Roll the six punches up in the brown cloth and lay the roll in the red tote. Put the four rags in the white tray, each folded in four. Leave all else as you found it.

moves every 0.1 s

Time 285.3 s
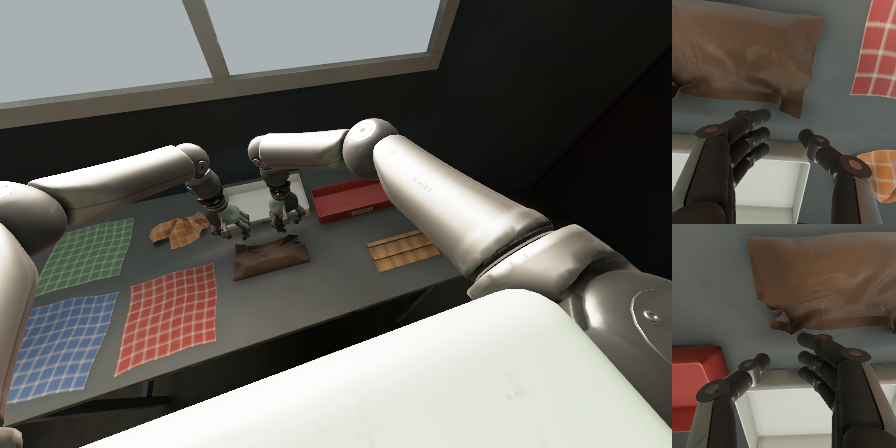C554 R460655368500600500405500470032t500474645i523524647m500524646r477524647e518554330 L417656356500600500404500470033t500526645i523476646m500476646r477476646e398551292 E482554

R501499499
hold
R501499499
hold
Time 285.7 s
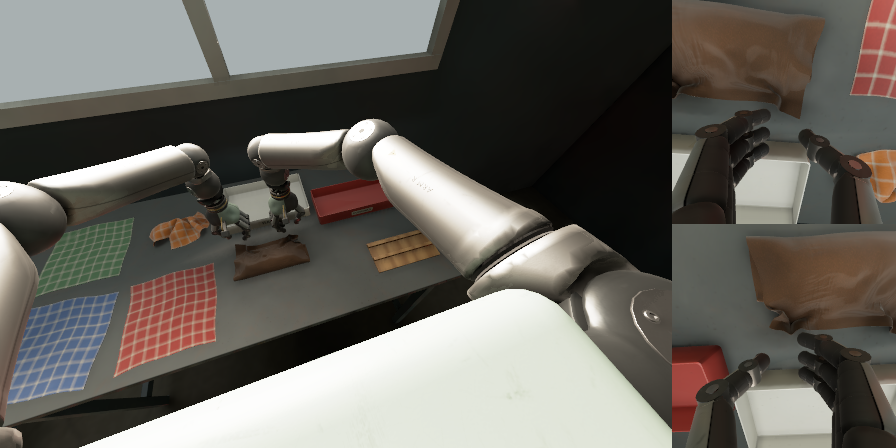C554 R460655368500600499405500470032t500474645i523524647m500524646r477524647e517554330 L417656356500600500404500470033t500526645i523476646m500476646r477476646e398551292 E482554

hold
R501499496500497500500t500498501i500502500m500502501r500502500 L499497497500502500500t500501500i500498500m500498500r500498500
R499498494500493500500t500494501i500505500m500505501r500506500 L497496495500504500500t500505500i500494500m500495500r500495500
R497498492501490500500t500491500i500509500m500509500r500509500 L495495493501506500500t500508500i500491500m500491500r500491500
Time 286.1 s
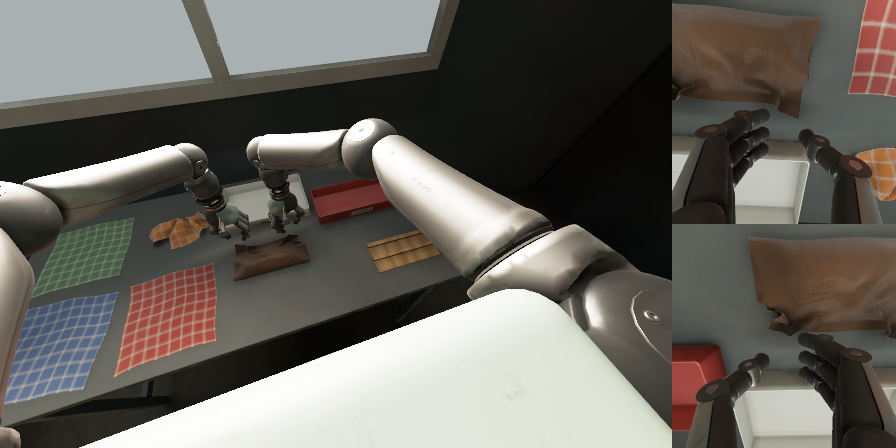C554 R460655367500600499406500465035t500473645i523526647m500526647r477526647e517553330 L416655355500600500404500473035t500527645i523474646m500474647r477474646e397550291 E482554

R496498489501487500500t500489500i500511500m500511500r500511500e495494499 L494494491501508500500t500511500i500489500m500489500r500489500
R495498488500485500500t500488500i500512500m500512500r500511500 L493493491500510500500t500512500i500489500m500488500r500488500
R495497489500484500500t500488500i500512500m500512500r500512500 L492493491500510500500t500513500i500488500m500488500r500488500e495490497
R495498488500483500500t500487500i500512500m500512500r500512500 L492493491500510500500t500513500i500488500m500488500r500488500e494491496
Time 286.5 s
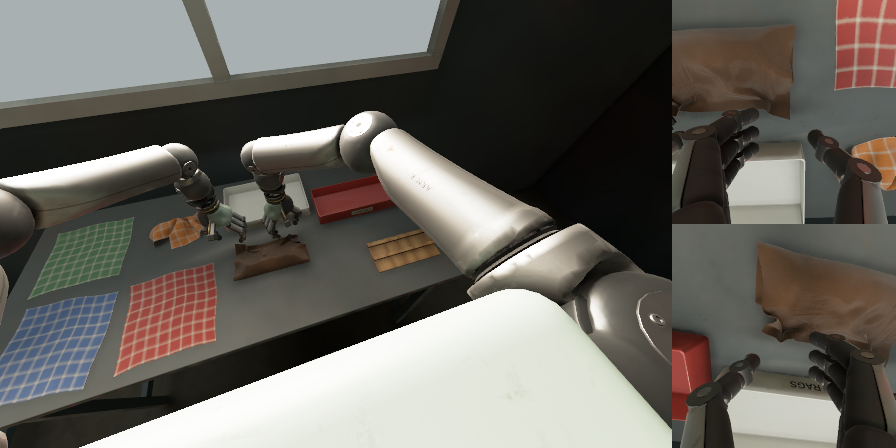C554 R457655363500600500416500446059t500461645i523538647m500538647r477538647e516550330 L413653352500600501401500487060t500539645i523462646m500462647r477461647e392547288 E482554

R496498489500484500500t500487500i500512500m500512500r500512500 L492493490500509501500t500513500i500488500m500488500r500488500
R495498488500484500500t500487500i500512500m500512500r500512500 L493493490500509501500t500513500i500488500m500488500r500488500
R495497489500484500500t500487499i500512499m500512499r500512499 L493492491500510500500t500513500i500488500m500488500r500488500
R495498488500484500500t500490499i500509499m500509499r500509499 L493493490500510500500t500513500i500488500m500488500r500488500
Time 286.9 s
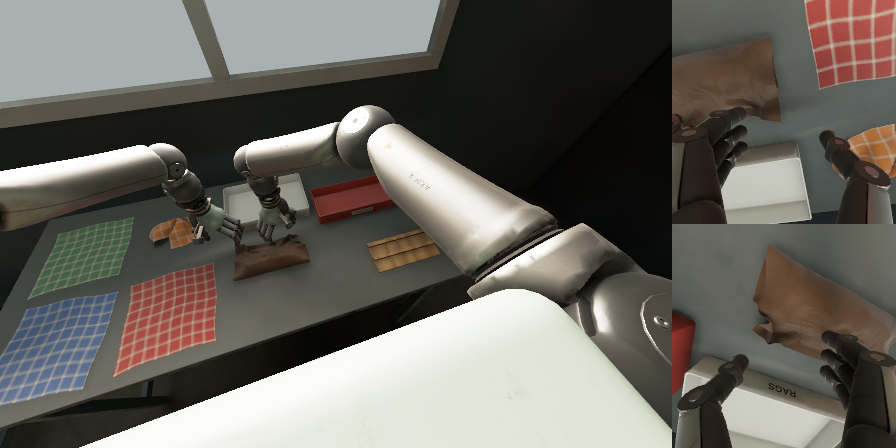C554 R454654358500600500432500427087t500447645i523552647m500552647r477552647e515548329 L409649348500600501400500501088t500553646i523448647m500448647r477447647e388543285 E482554

R495498489500484500500 L492493490500509500500t500513500i500488500m500488500r500488500
R495498488500484500500i500503500r500503500 L493493491499510500500t500513500i500488500m500488500r500488500
R495498488500484500500t500498500m500501500 L493493491499510500500t500511500i500489500m500488500r500488500
R496499488500484500500 L493493489500511500500t500511500i500491500m500491500r500491500
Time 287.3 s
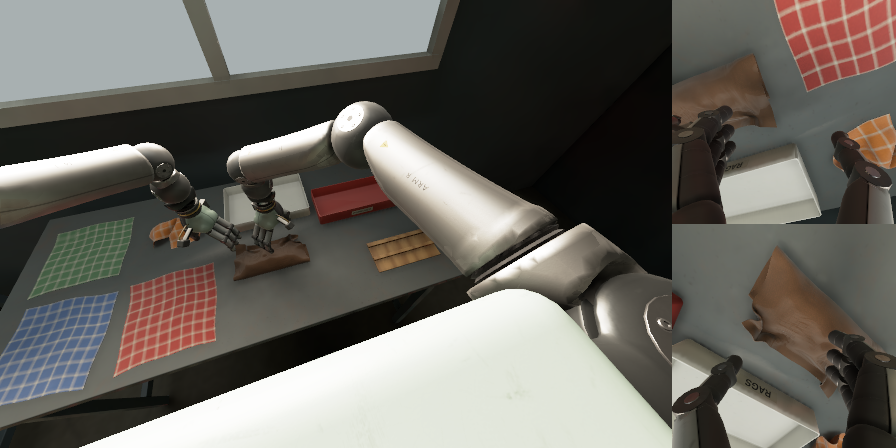C554 R452654354500600500451500413098t500442645i523558647m500557646r477558646e513546328 L405647345500600500401500516118t500567646i523433647m500432647r477432647e385540282 E482554

R496500489500485500500 L492494488500513501500t500508499i500493500m500494500r500494500
R497501490500486501500e498505499 L492495488500515501500
R497503490500488501500 L493497488500515500500i500499500
R499505491500489500500 L493498488500516500500
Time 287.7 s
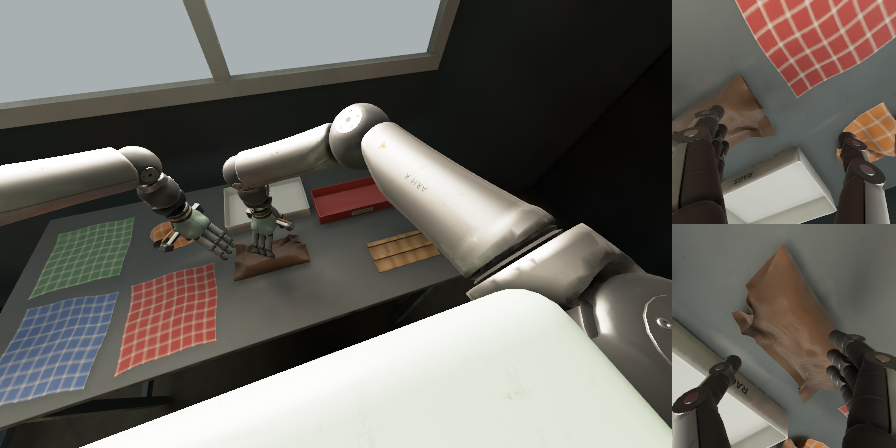C554 R450655350500600500470500404100t500440645i523558647m500558646r477558647e512547328 L401646340500600500407500536126t500574645i523426647m500426647r477426647e381538278 E482554

R498504491501489500500 L494498489500516500500
R498503491501490500500 L493497488500516500500
R498504492500490500500e497509497 L493497488500516500500
R499504492500489500500e497510498 L494497488500516501500e497495495
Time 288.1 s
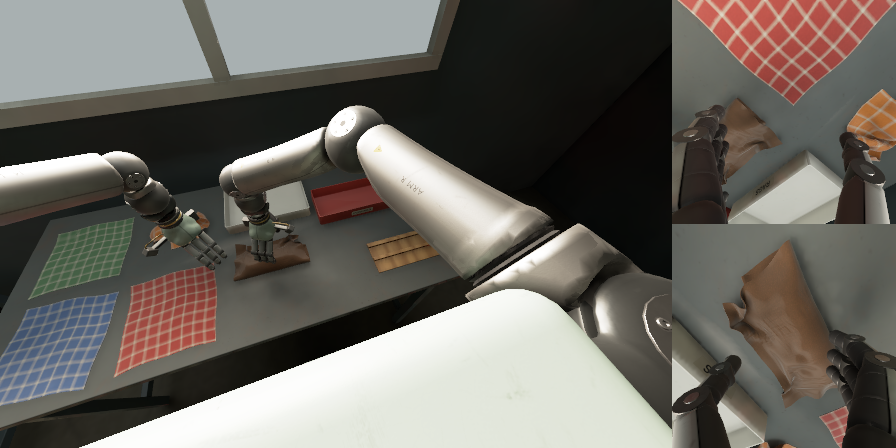C554 R448657347500600501486501401100t500440645i523558647m500558646r477558647e511547327 L398645335500600501418500558126t500575645i523426647m500426647r477426647e377535274 E482554

R499504492501489500500 L494498489500516501500e497494495
R498503492501490500500 L494498489500516500500e494499492
R498505491500490500500 L494498488500516500500e492503490
R498504491500489500500e497509498 L494498488500516500500e493503492
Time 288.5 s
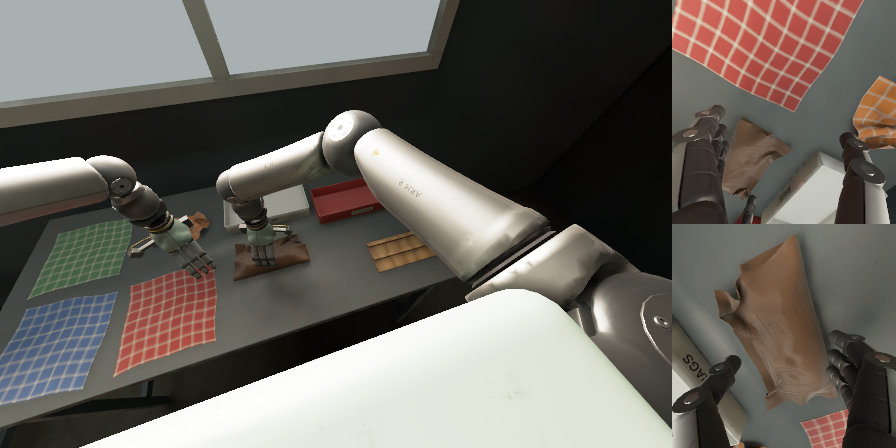C554 R447659344500600501502501400100t500440645i523558647m500558646r477558647e509548326 L395644331500600501435500576126t500575645i523426647m500426647r477426647e374534269 E482554

R498504491500489500500 L493498488500516501500
R499504492500490500500 L494498488500516501500
R499503492501490500500 L494497489500515500500e494500491
R498504492501490500500 L494497489500515500500e493505490
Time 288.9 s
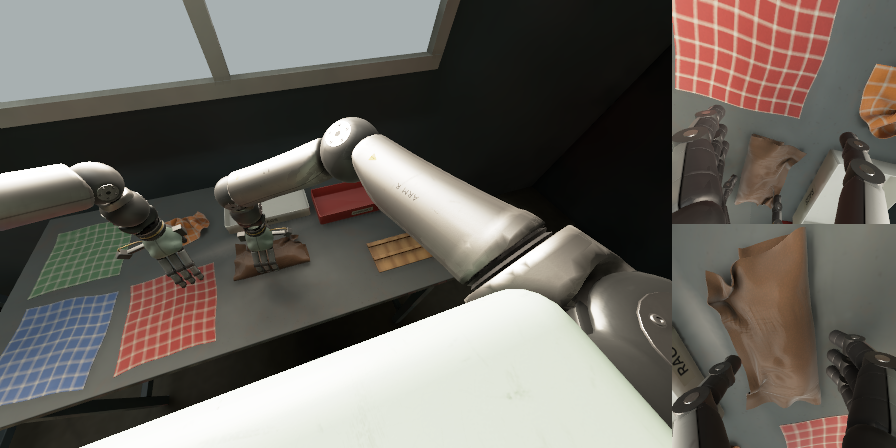C554 R445661340500600502518502402100t500440645i523558647m500558646r477558647e508550325 L391644326500600501455500589126t500575645i523426647m500426647r477426647e371533265 E482554

R498503493500491500500e497507497 L495498490500513500500e494504492
R499502494500493500500e499509499 L496499491500510500500e497502497
R500501496500495501500e499507499 L498498495500507501500e500500498
L499498497500504501500
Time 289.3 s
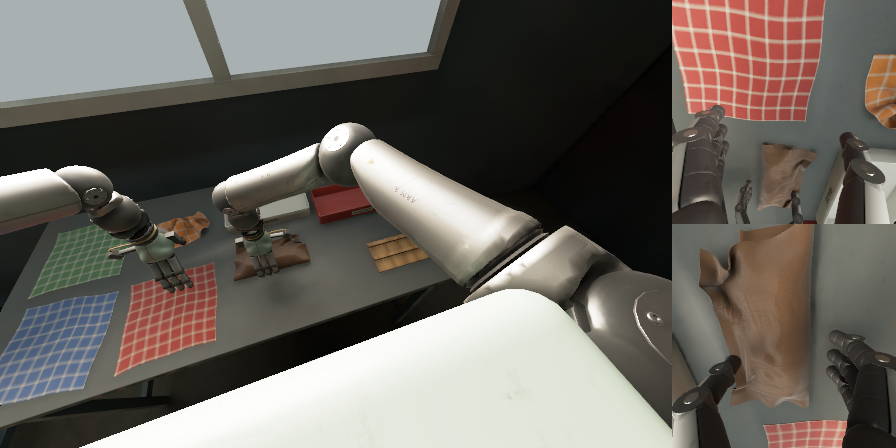C554 R444662338500600502528502404100t500440645i523558647m500558646r477558647e508552325 L390644323500600501469500595126t500575645i523426647m500426647r477426647e369534262 E482554

hold
hold
R501499499
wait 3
R502499500
hold
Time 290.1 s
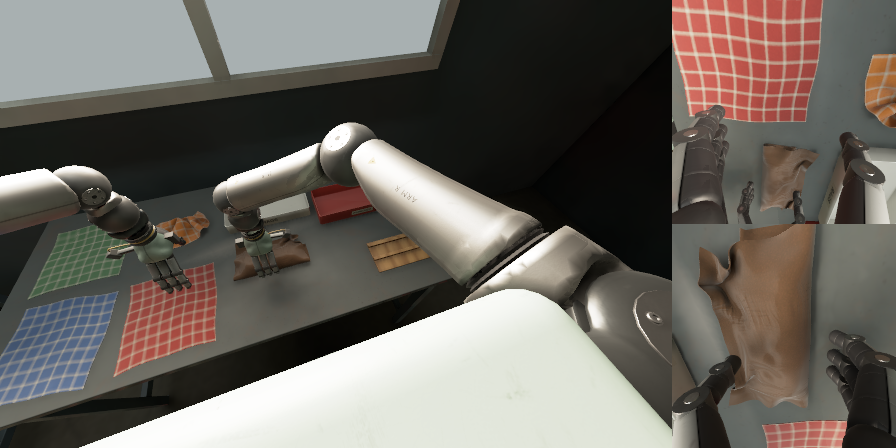C554 R444662338499600502529502404100t500440645i523558647m500558646r477558647e509552325 L389643323500600501471499596126t500575645i523426647m500426647r477426647e369534261 E482554

R501499500
hold
hold
R502501499
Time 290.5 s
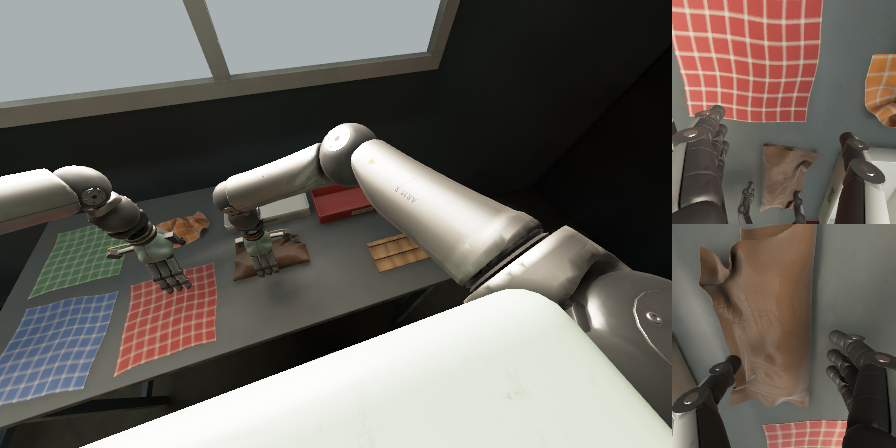C554 R444662338499600502529502404100t500440645i523558647m500558646r477558647e508552325 L389643323500600501471499596126t500575645i523426647m500426647r477426647e369534261 E482554

R502503499
R502504499
R501505498
R501505498500501499500
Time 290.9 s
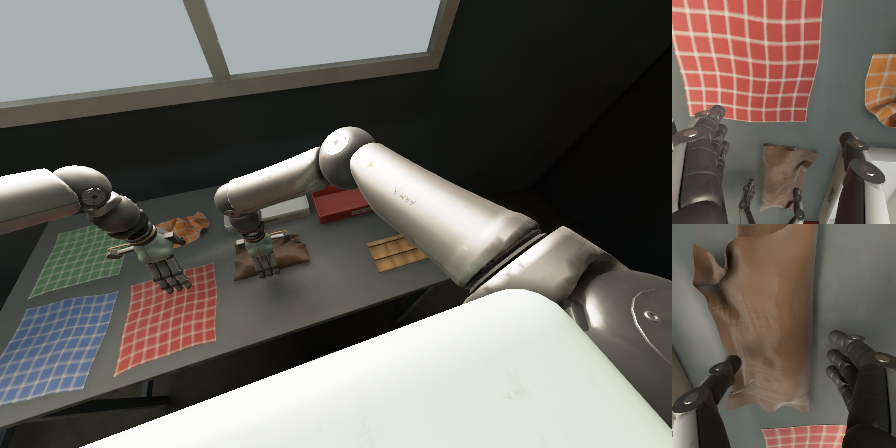C554 R444665338499600502529502404100t500440645i523558647m500558646r477558647e508554325 L389643323500600501471499596126t500575645i523426647m500426647r477426647e369534261 E482554

R502505498
R502505499
R502505499
R501504499
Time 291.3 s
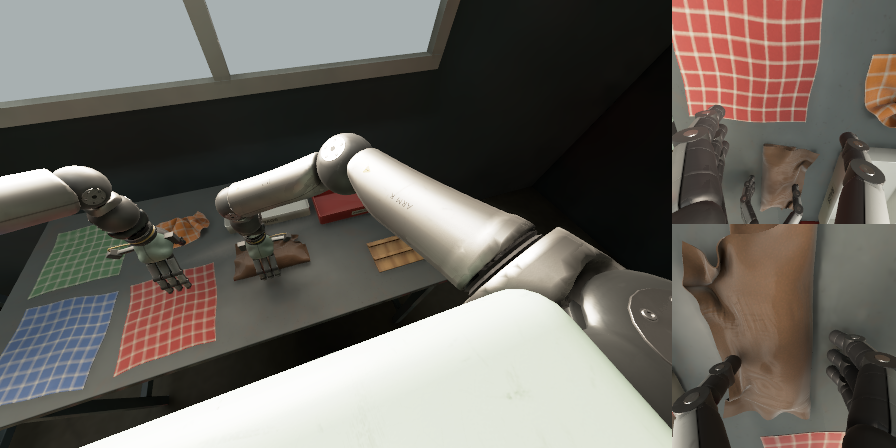C554 R444667338500600502528501404100t500440645i523558647m500558646r477558647e507556324 L389643323500600501471499596126t500575645i523426647m500426647r477426647e369534261 E482554

R501504499
R501504499
R501503499
R502503499
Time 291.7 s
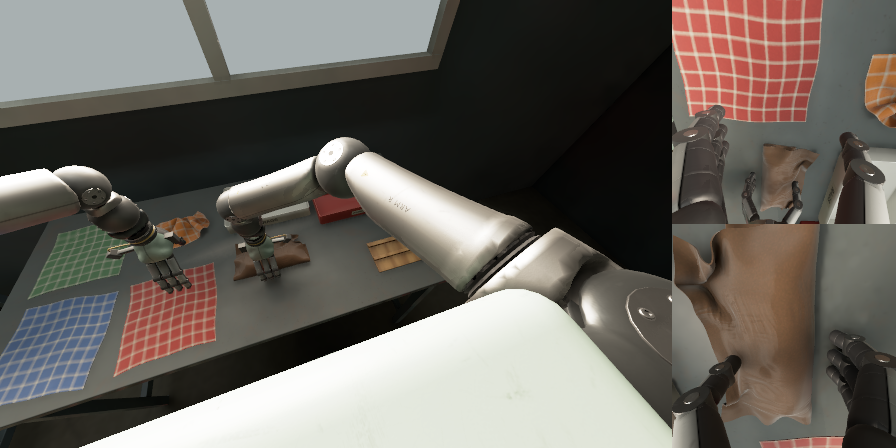C554 R444669338500600502528501404100t500440645i523558647m500558646r477558647e506557323 L389643323500600501471499596126t500575645i523426647m500426647r477426647e369534261 E482554

R502503499
R502504499
R501504499
R501499499
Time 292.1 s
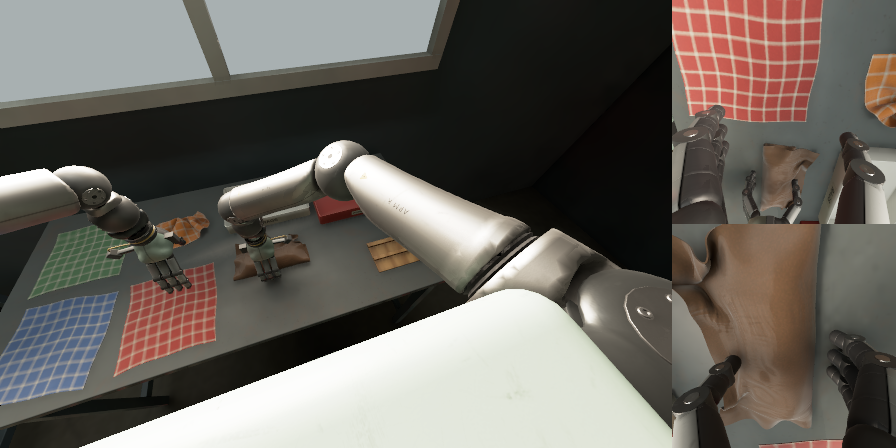C554 R444671338500600501528501404100t500440645i523558647m500558646r477558646e506558323 L389643323500600501471499596126t500575645i523426647m500426647r477426647e368534261 E482554

hold
hold
R502499500
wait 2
Rt500502500i500499500m500498500r500498500
Rt500506500i500495500m500495500r500495500
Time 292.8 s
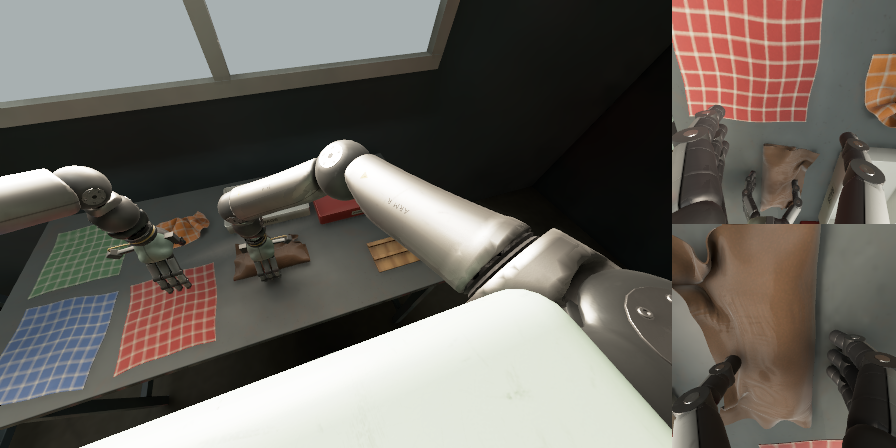C554 R444670338500600501528501404099t500441645i523558647m500558646r477558646e506558323 L389643323500600501471499596126t500575645i523426647m500426647r477426647e369534261 E482554

R501499500t500509500i500492500m500491500r500492500
Rt500511500i500489500m500489500r500489500
Ri500489500m500488500r500488500
Rt500506500i500488500m500488500r500488500
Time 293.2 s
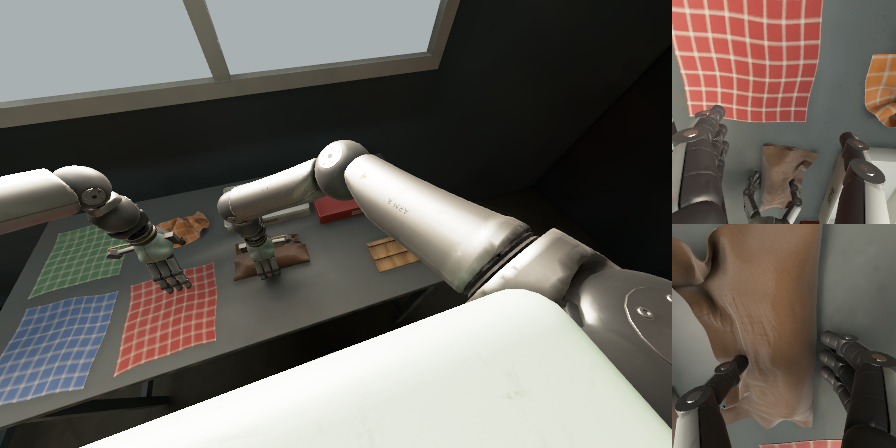C554 R444670338500600501528501404079t500450645i523548646m500547646r477549646e506558323 L389643323500600501471499596126t500575645i523426647m500426647r477426647e369534261 E482554

Rt500505500i500488500m500488500r500487500
Rt500506500i500488500m500488500r500488500
Rt500508500i500488500m500488500r500488500
Rt500498500i500488500m500488500r500488500
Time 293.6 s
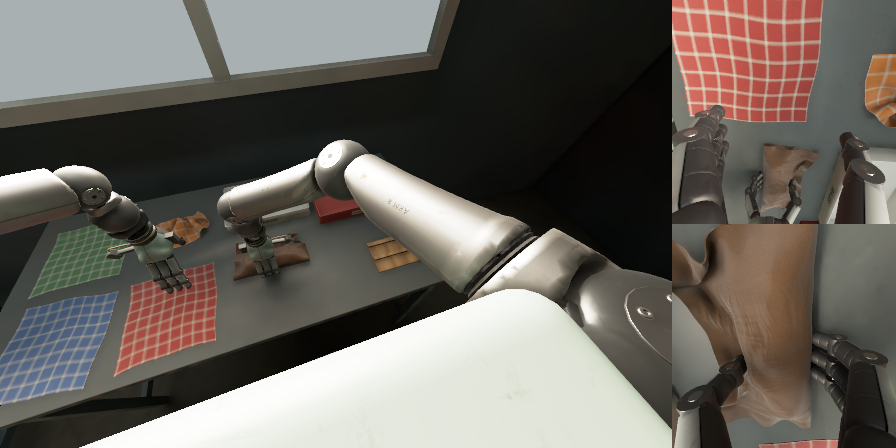C554 R444670338500600502528501404069t500451645i523538647m500537647r477537646e506558323 L389643323500600501471499596126t500575645i523426647m500426647r477426647e369534261 E482554

Ri500492500m500501500r500488500
Rt500512500i500496499m500496499r500496499
Rt500527498i500492498m500491498r500492498
Rt500537495i500486497m500485497r500487497
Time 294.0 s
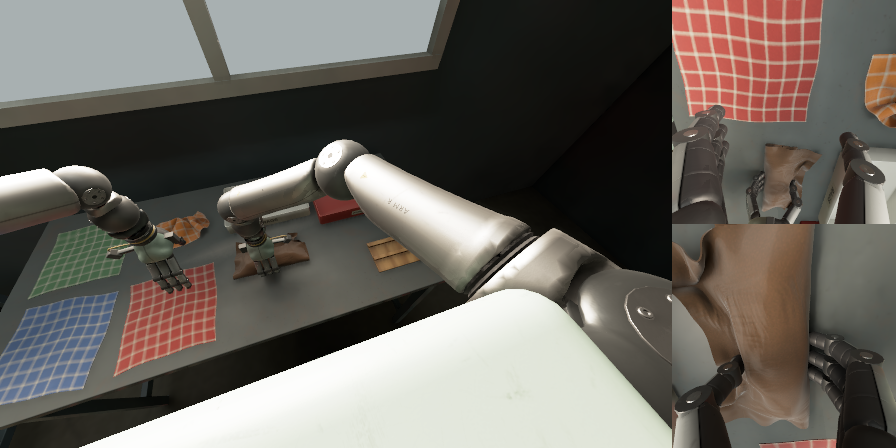C554 R444670338500600502528502404068t500449645i523536647m500535646r477535646e506558323 L389643323500600501471499596126t500575645i523426647m500426647r477426647e369534261 E482554

Rt500535494i500485497r500485497
Rt500534494
R502500499
R502499499
